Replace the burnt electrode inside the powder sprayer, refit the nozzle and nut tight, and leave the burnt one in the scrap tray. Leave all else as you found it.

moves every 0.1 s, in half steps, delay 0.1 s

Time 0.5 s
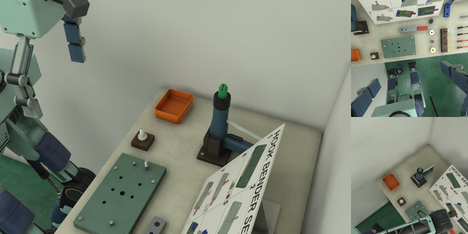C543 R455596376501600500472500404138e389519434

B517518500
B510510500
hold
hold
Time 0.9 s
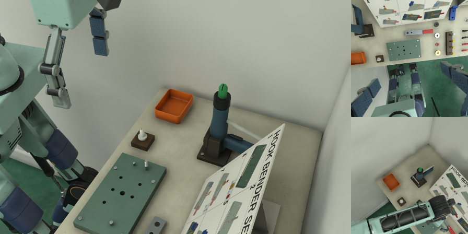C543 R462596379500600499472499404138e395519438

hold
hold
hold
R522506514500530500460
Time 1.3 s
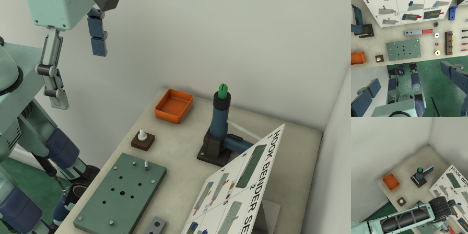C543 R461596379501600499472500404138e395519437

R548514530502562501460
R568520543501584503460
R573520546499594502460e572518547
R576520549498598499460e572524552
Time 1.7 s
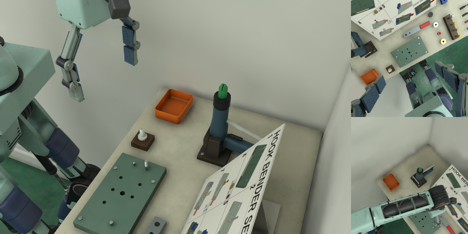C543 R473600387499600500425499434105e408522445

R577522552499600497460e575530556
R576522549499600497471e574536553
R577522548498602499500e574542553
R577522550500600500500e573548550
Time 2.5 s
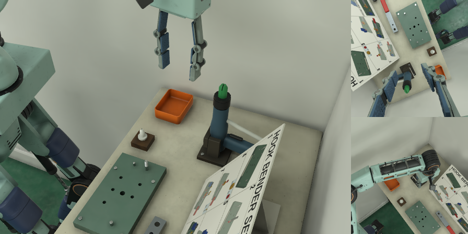C543 R507610409500600499430500571062e440542467

R580528549501600498500
R575532547501600498500
R569534546499598497500
R557532537499588497500
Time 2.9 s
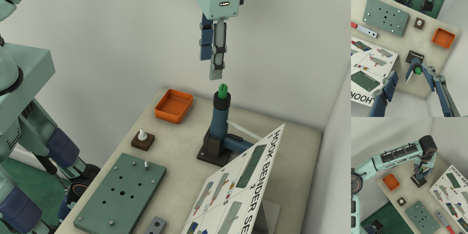C543 R523617420500600500496500600062e451556471

R544528528501572498500
R522516514501542498500
R507504504e507510504
hold
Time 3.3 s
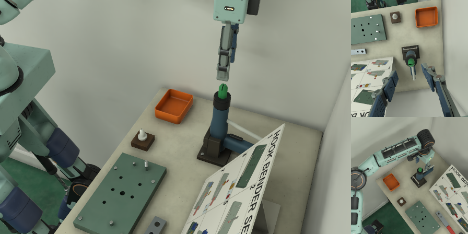C543 R528621424500600500530500595062e455561471

hold
R500520500500496500500
R500544504500494500500
R501568507500492500500
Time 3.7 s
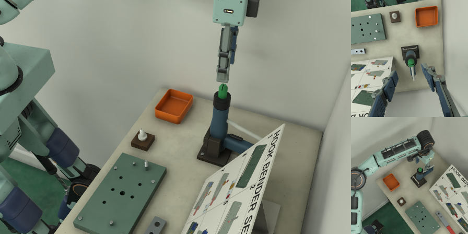C543 R528625424500600500528500596062e455563473

R502580508500490500500
R502576505500490500500
R502564501500492500500e509526514
R500548500e508524511
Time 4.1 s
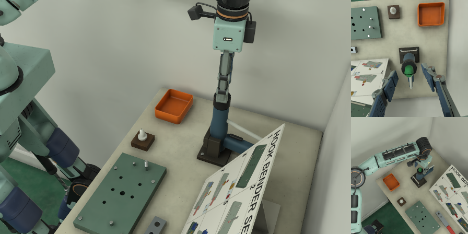C543 R529641425500600500521500598062e457568476

R500534500
R500518500
hold
hold
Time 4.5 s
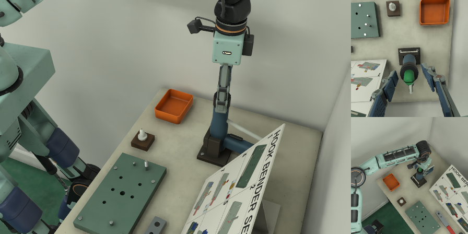C543 R529646425500600500521500598062e458570477

hold
R500498500500500500468
hold
hold
hold
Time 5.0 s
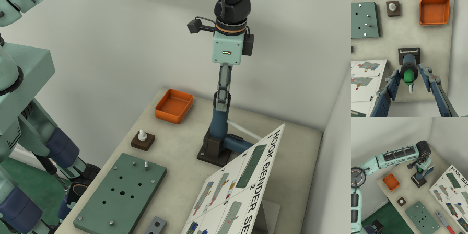C543 R529646425500600500521500598041e458570477

hold
hold
R500500500500492500500
R500500500500480500500
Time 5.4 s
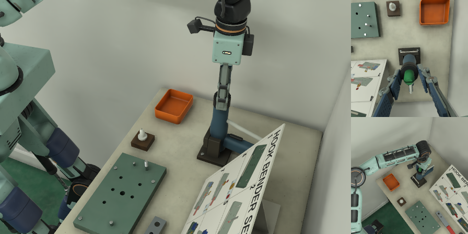C543 R529646425500600500519500598041e458570477

R500500500500460500500
R500500500500438500500
R498500499500420500500e495486493
R498500499500402500500
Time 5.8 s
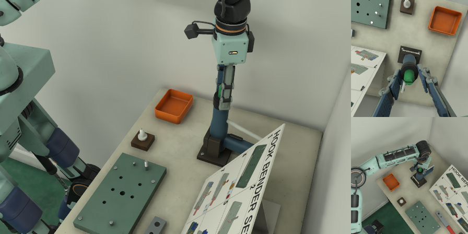C543 R529646425500600500478500598041e457567475

R499500497500390500500
R499500497499388502500e495478484
R499500497499388502500
R500500496500388500500
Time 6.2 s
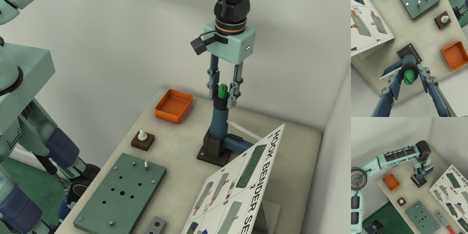C543 R529646426500600500413500550041e455562472

R500500496500388500500e492478480
R500502496500390500500
R501502494499388502500
R501502494499388502500e496482478
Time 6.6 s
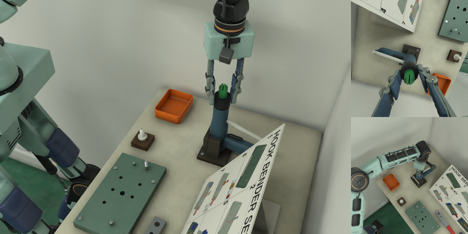C543 R528645426500600500405500469041e453556467

R501502494499390502500
R503502495499390502500
R503502495499390502500e496486473
R503502495499388502500
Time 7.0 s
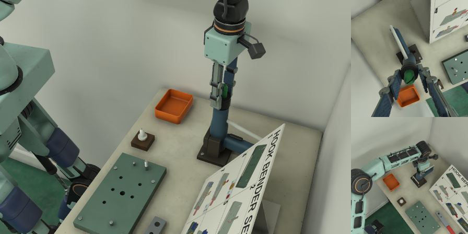C543 R528645426500600501458501409041e452552462

R503502495499386502500
R503502495499390502500e496488478
R502502496500390500500
R502502496500388500500
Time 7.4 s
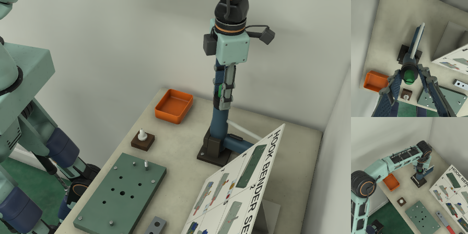C543 R528645425500600501539501408041e451549456

R502502496500388500500e495490475
R502502496500390500500
R501502498500388500500
R501502498502388501500
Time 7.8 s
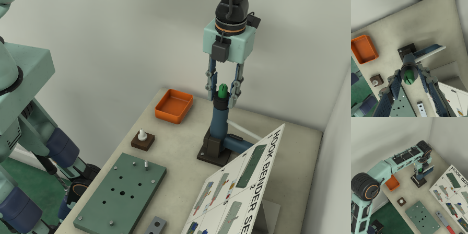C543 R529645425500600500594500467041e449546450

R501504498502388501500e497494476
R499504497502388501500
R498504499501388503500
R498504499501390503500
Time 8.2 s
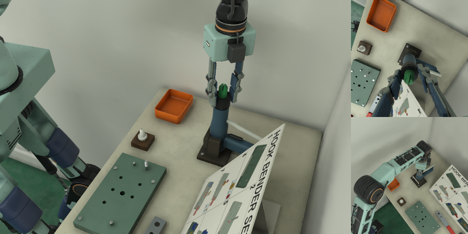C543 R529645425501600500588500548041e448545444

R496504498501392503500e497498476
R496504498501400503500
R495504497501424503500e498500470
R496504495499466502500
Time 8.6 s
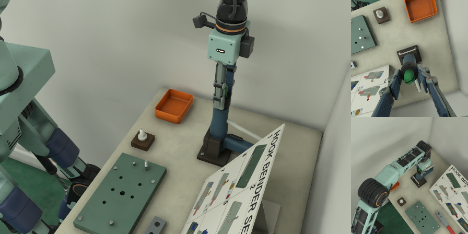C543 R529644426501600500535499594041e447544439

R496504495499492502500
hold
hold
R496478495499526502500
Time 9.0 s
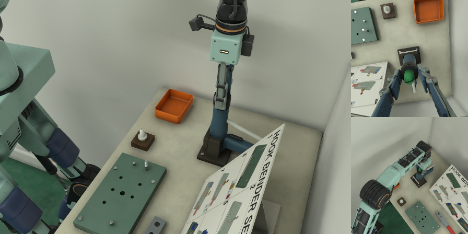C543 R529644426501600500531499595041e447544438

R496452495499552502500
R495420497499566502500
R492394498498574499500
R474402502496586498500
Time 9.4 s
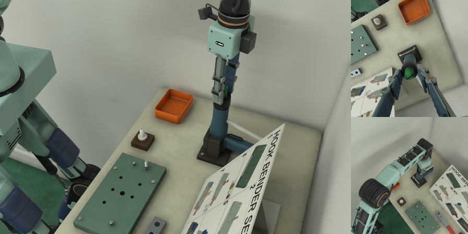C543 R529633425500600500569500573030e445541440

R456450511500590500500
R468486510500560500500
hold
hold
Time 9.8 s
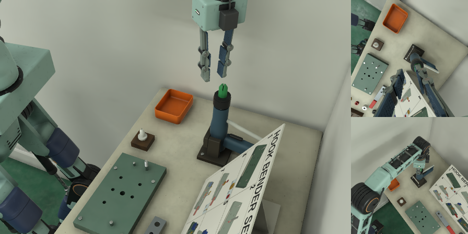C543 R522626426501600500593499537030e438536443

R502504501501500503500
hold
hold
R503500499500528500530
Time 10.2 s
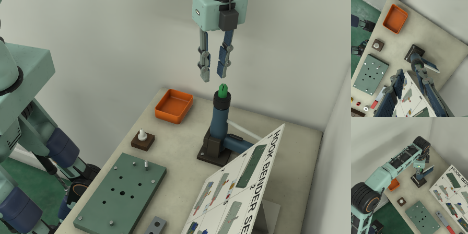C543 R522627427500600500593500537030e439537443

R504500500500558500500
R509500500498582499500
R513498498498596499500
R517498498500604500500
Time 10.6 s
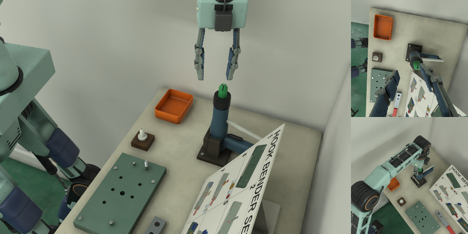C543 R524626426500600500598500482060e440538446

R518500496500604500500e522520523
R518502496498604499500
R517502498498602499500
R513504498498604499500
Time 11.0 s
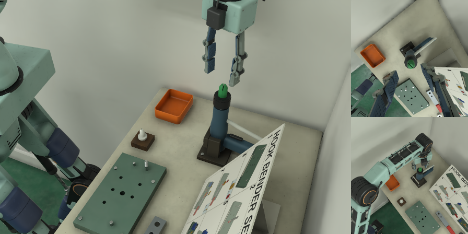C543 R528627426500600500557500418060e445542450

R505508498500604500500
R502510501500604500500
R500512500498606499500e508514527
R500516500498602499500e507514529
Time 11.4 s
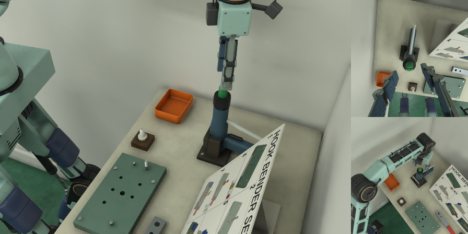C543 R529629425500600500483500401060e447545454

R500518500501604498500e508514527
R501518498501604498500
R500520500500606500500
R500522500498604499500
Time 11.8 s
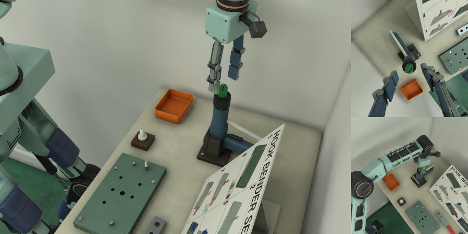C543 R529633425500600501418500443060e449549460

R500522500498602499500
R500522500500604500500e513526527
R500522500500604500500e515528528
R500522500500604500500e511526526
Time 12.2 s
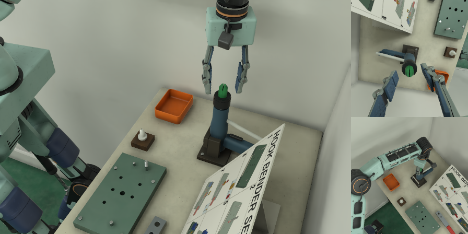C543 R529638425500600500401500517060e452554465

R500520500500604500500e510524524
R500520500500606500500e510526524
R500518500498602499500e510526524
R500518500498604499500e508528523
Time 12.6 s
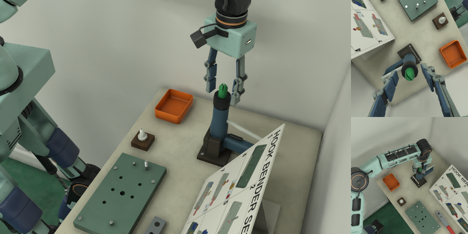C543 R528642425500600500441500581060e454559470

R500516500500604500500e509528521
R498512499500606500500e510528519
R500510500501604498500e507524517
R499506502501600498500e506522514
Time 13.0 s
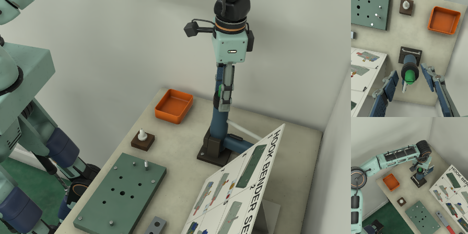C543 R528645425500600500515500599060e456565474

R500504500500590500500e509528516
R500500500500554500500
R502500501500518500500
R500500500
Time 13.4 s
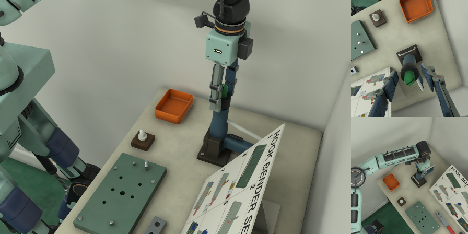C543 R528646425500600500555500583060e457568477

hold
hold
hold
R500500500500500500470
hold
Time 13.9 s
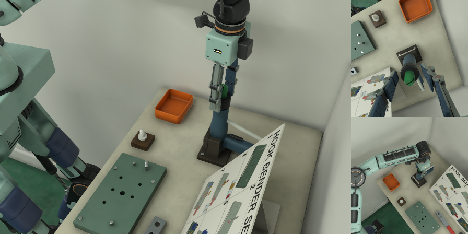C543 R528646425500600500555500584057e457569476

hold
hold
hold
hold
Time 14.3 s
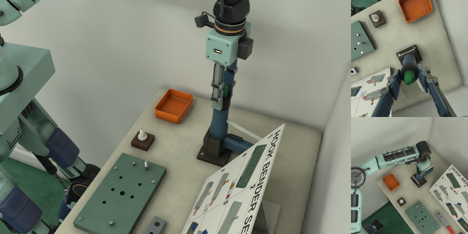C543 R528646425500600500555500584042e457569476

R500500500500480500500
R500500500500442500500
R500500500499414502500e496486491
R500500500499400502500
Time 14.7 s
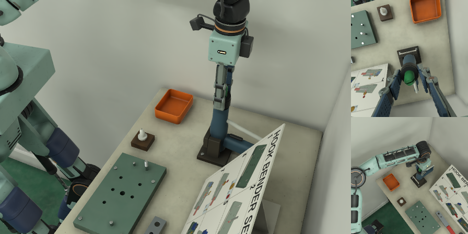C543 R528646425500600500521500598041e457566475

R498500499500396500500
R498498499500394500500e491480486
R498498499500396500500
R498498499500394500500
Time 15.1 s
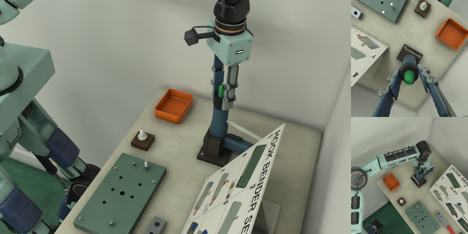C543 R528646425500600500445500584041e455562472

R498498499500396500500
R499498497500396500500e495480484
R499498497500396500500
R499498497499394502500
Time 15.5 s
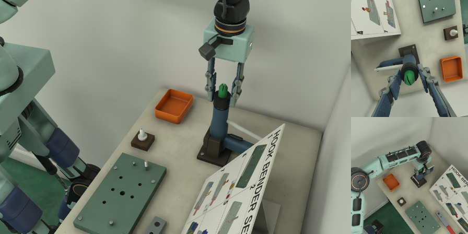C543 R529645426500600500402500521041e454557468

R501498498499396502500
R499498497500394500500
R501498498500394500500e493486478
R501498498499394502500
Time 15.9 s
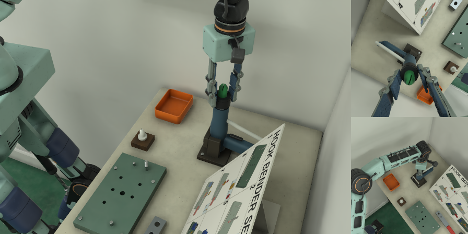C543 R529645426500600500416500445041e452553463

R501498498499396502500
R501498498501396503500
R501498498499396502500
R501498498500394500500e494488481
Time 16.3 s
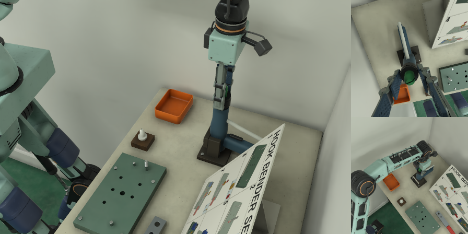C543 R529645426500600500479500402041e451549456

R501498498500394500500
R500498500500396500500
R500498500500396500500
R500498500500396500500
